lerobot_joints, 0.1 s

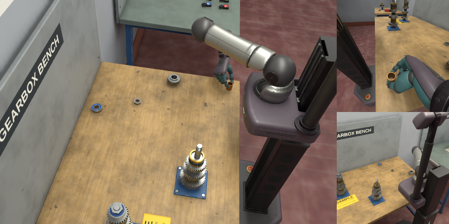R joints 34 91 -54 83 -118 -98 23, 174 -285 49, -49 29 -82, 50 86 0, 13, tips 15 26 124, 16 64 125, 7 44 68, -10 40 59, -21 40 54. Torso joints 805. Base. Camera 389 967 1236, 4 -65 -76, -99 -14 6
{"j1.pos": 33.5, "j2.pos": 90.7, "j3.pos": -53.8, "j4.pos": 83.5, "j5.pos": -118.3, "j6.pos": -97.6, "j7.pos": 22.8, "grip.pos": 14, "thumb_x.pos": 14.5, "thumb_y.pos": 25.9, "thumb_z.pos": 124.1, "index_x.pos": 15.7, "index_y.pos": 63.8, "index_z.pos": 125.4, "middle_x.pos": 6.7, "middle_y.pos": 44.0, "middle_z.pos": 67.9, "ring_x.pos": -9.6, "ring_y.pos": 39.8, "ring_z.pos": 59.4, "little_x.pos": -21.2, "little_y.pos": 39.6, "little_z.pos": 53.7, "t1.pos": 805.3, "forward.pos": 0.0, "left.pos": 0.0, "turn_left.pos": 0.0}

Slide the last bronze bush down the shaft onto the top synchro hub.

{"j1.pos": 27.5, "j2.pos": 85.6, "j3.pos": -54.3, "j4.pos": 93.2, "j5.pos": -118.6, "j6.pos": -97.4, "j7.pos": 21.8, "grip.pos": 0, "thumb_x.pos": 16.1, "thumb_y.pos": 42.5, "thumb_z.pos": 119.5, "index_x.pos": 17.4, "index_y.pos": 46.6, "index_z.pos": 119.4, "middle_x.pos": 6.7, "middle_y.pos": 44.0, "middle_z.pos": 65.8, "ring_x.pos": -9.7, "ring_y.pos": 40.8, "ring_z.pos": 57.3, "little_x.pos": -21.1, "little_y.pos": 40.4, "little_z.pos": 52.4, "t1.pos": 805.3, "forward.pos": 0.0, "left.pos": 0.0, "turn_left.pos": 0.0}
